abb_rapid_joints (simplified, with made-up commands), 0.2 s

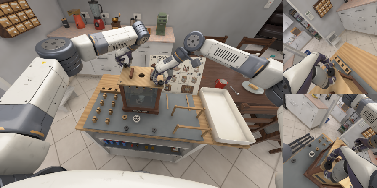R joints 88 34 -84 88 114 -68 -46, 539 -52 313, 0 0 -100, -11 99 0, 33, tips 15 23 124, 24 71 125, 7 71 125, -10 40 66, -21 39 59. L joints 95 14 -95 62 64 -108 119, 676 166 313, 1 0 -100, -23 -97 0, 33, tips 15 -23 124, 24 -71 125, 6 -71 125, -10 -40 66, -22 -39 60. Torso joints 864. Base. Head 6 50. Camera 127 7 692, 64 7 -76, 11 -99 0
T_ROB_R: MoveAbsJ [88.4,34.2,-83.7,88.4,114.3,-68.4,-46.3], v10, fine, tool0;
T_ROB_R: g_MoveTo 33.1;
T_ROB_R: Set_thumb [14.9,22.7,124.0];
T_ROB_R: Set_index [23.6,70.6,125.2];
T_ROB_R: Set_middle [6.7,71.1,125.2];
T_ROB_R: Set_ring [-10.0,40.1,65.7];
T_ROB_R: Set_little [-21.4,39.2,59.1];
T_ROB_L: MoveAbsJ [95.0,14.4,-95.1,61.8,64.1,-108.3,118.9], v10, fine, tool0;
T_ROB_L: g_MoveTo 33.2;
T_ROB_L: Set_thumb [15.2,-22.8,123.9];
T_ROB_L: Set_index [23.6,-71.1,125.1];
T_ROB_L: Set_middle [6.0,-70.8,124.9];
T_ROB_L: Set_ring [-9.5,-40.2,65.9];
T_ROB_L: Set_little [-21.6,-39.4,59.6];
Set_torso [864.1];
Set_base [0.0,0.0,0.0];
Set_head [6.1,49.7];

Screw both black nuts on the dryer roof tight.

T_ROB_R: MoveAbsJ [87.5,26.8,-81.5,76.5,121.1,-84.5,-71.6], v300, fine, tool0;
T_ROB_R: g_MoveTo 33.3;
T_ROB_R: Set_thumb [15.1,22.8,124.0];
T_ROB_R: Set_middle [6.7,71.0,125.2];
T_ROB_R: Set_ring [-10.1,40.4,65.6];
T_ROB_R: Set_little [-21.3,39.1,58.7];
T_ROB_L: MoveAbsJ [95.2,5.1,-98.6,41.7,73.0,-114.9,131.6], v500, fine, tool0;
T_ROB_L: Set_thumb [15.8,-23.3,123.9];
T_ROB_L: Set_index [24.1,-71.7,125.0];
T_ROB_L: Set_middle [6.0,-70.7,124.9];
T_ROB_L: Set_ring [-9.5,-40.2,65.7];
T_ROB_L: Set_little [-21.3,-39.3,59.0];
